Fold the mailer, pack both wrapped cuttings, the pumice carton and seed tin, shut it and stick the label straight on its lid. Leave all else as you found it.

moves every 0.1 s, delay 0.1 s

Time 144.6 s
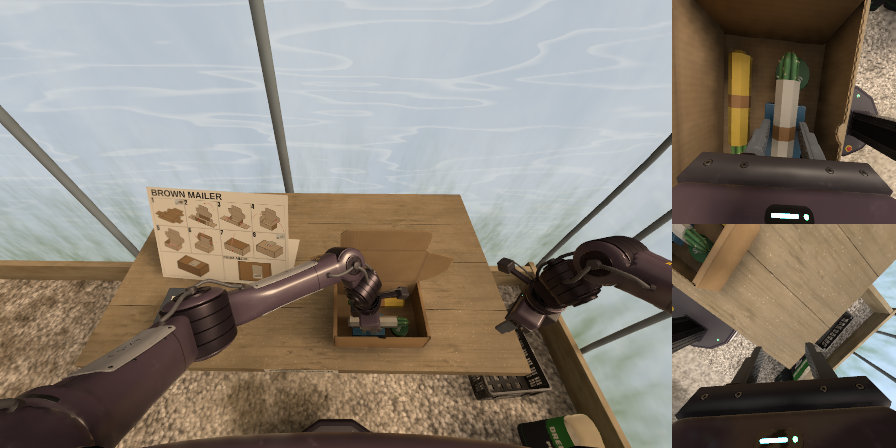C549 R603664318500600509570494571060e630564250 L526693326521598500500500400039e448604292 E500549

R484485507500485502500 L499492499
R470472515500472504497 L499485499
R464466518500467505500 L498475499
R465467517499466506500e493507525 L498467499
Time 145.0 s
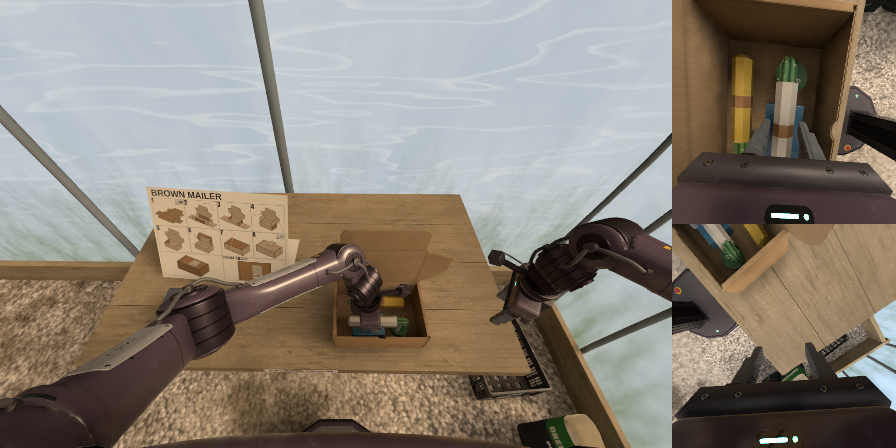C549 R591653325490599506536498593057e628566254 L526685326521598500500500400039e446603293 E500549

R473475512499466506500 L499464499
R483483507500468505497e494502519 L495465500
R492492502500481503500e496500513 L474470502e477488509
R497497500500494501497 L452475505500500501500e457478513
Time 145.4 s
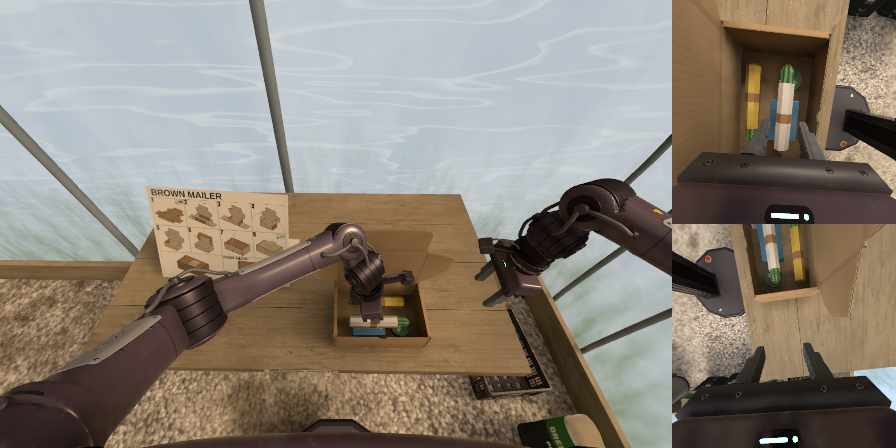C550 R584647327482598500500500600054e626566261 L522672327521598500500500400039e439599296 E500549

L440477506e448468514
R497499498500500500497 L438477507e447460512
L441475507e451455508
R500499499500500500497 L446471510500500501497e457452504
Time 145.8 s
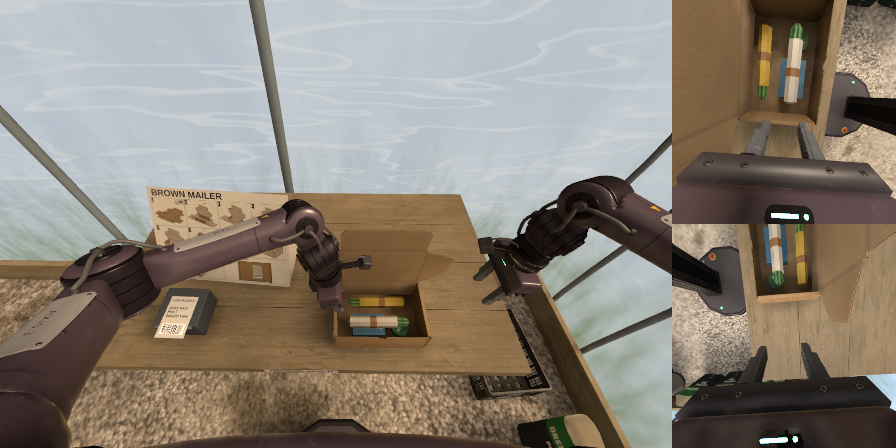C550 R585646327482598500499500600045e627566261 L493660331520598501501500400039e416583300 E500549

L456468520e473456504
R500499499500500500497 L465468532499500501500e487463505
R500500499 L464472540e494469505
R499500499500501499497 L461477543e496464505
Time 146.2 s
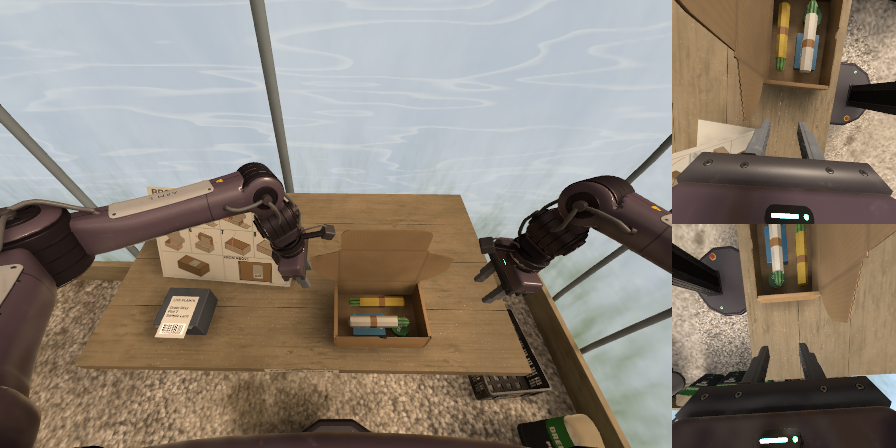C549 R585647328482598500499500600042e626566262 L478648344519598500501500400036e407566301 E500549

L458479543500500501500e500464504
R498498498500500500497 L459479540e505470505
L469484530e507481506
L480489519501500501500e507491504
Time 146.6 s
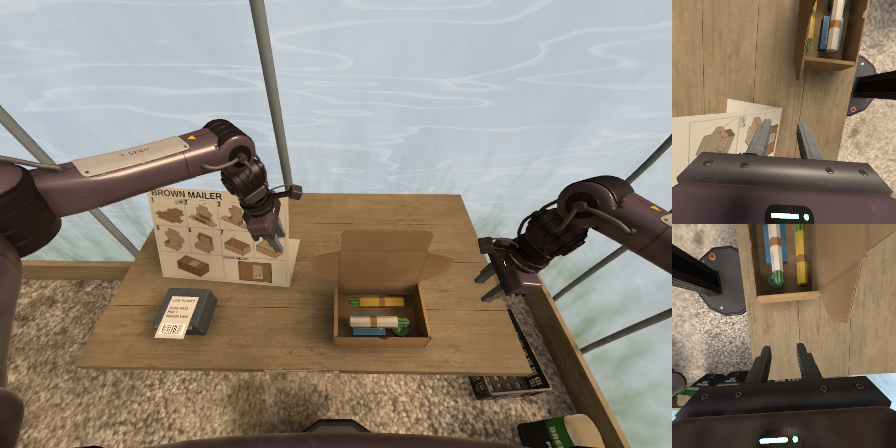C550 R585646327483598500500500600036e627566261 L461639362518598500501500400036e407552303 E500549

L490494508501500501497
R500499499
hold
R499499499501500500497
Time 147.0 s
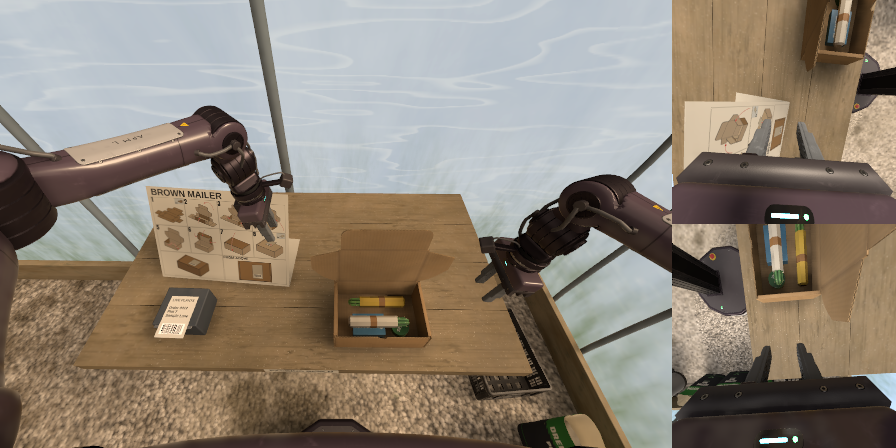C550 R585646327482598500500500600036e627566261 L460638363517598500501500400036e407551303 E500549

R499499499501500500497 L499500499
hold
hold
hold
